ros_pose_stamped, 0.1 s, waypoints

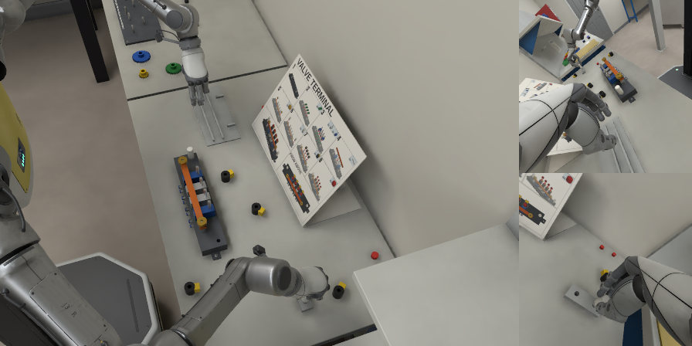R 670 -381 67, 0 0 -100, 100 0 0, 10, tips 16 35 134, 26 58 135, 6 64 135, -11 46 60. L 566 299 144, 0 0 -100, 0 100 0, 36, tips 14 -25 134, 26 -77 135, 7 -77 135, -11 -43 71. Base. Camera 380 -796 1221, 21 56 -80, 95 -32 2
right_pose: {position: {x: 0.6700, y: -0.3806, z: 0.0669}, orientation: {x: 0.707, y: 0.707, z: -0.001, w: 0.001}}
right_gripper: {position: 0.0101}
right_thumb: {thumb_x: 0.0159, thumb_y: 0.0345, thumb_z: 0.1340}
right_index: {index_x: 0.0255, index_y: 0.0580, index_z: 0.1348}
right_middle: {middle_x: 0.0064, middle_y: 0.0636, middle_z: 0.1349}
right_ring: {ring_x: -0.0110, ring_y: 0.0460, ring_z: 0.0604}
left_pose: {position: {x: 0.5658, y: 0.2995, z: 0.1439}, orientation: {x: 0.000, y: 1.000, z: 0.002, w: 0.002}}
left_gripper: {position: 0.0358}
left_thumb: {thumb_x: 0.0144, thumb_y: -0.0249, thumb_z: 0.1341}
left_index: {index_x: 0.0258, index_y: -0.0770, index_z: 0.1350}
left_middle: {middle_x: 0.0068, middle_y: -0.0769, middle_z: 0.1352}
left_ring: {ring_x: -0.0108, ring_y: -0.0431, ring_z: 0.0714}
base: {forward: 0.0000, left: 0.0000, turn_left: 0.000}

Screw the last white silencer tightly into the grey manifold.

right_pose: {position: {x: 0.6698, y: -0.3815, z: 0.0663}, orientation: {x: 0.708, y: 0.706, z: -0.001, w: -0.001}}
right_gripper: {position: 0.0000}
right_thumb: {thumb_x: 0.0159, thumb_y: 0.0430, thumb_z: 0.1315}
right_index: {index_x: 0.0244, index_y: 0.0536, index_z: 0.1331}
right_middle: {middle_x: 0.0062, middle_y: 0.0586, middle_z: 0.1335}
right_ring: {ring_x: -0.0110, ring_y: 0.0454, ring_z: 0.0606}
left_pose: {position: {x: 0.5652, y: 0.3003, z: 0.1433}, orientation: {x: 0.001, y: 1.000, z: 0.002, w: 0.003}}
left_gripper: {position: 0.0357}
left_thumb: {thumb_x: 0.0147, thumb_y: -0.0248, thumb_z: 0.1341}
left_middle: {middle_x: 0.0068, middle_y: -0.0772, middle_z: 0.1352}
left_ring: {ring_x: -0.0108, ring_y: -0.0431, ring_z: 0.0715}
base: {forward: 0.0000, left: -0.0003, turn_left: 0.000}
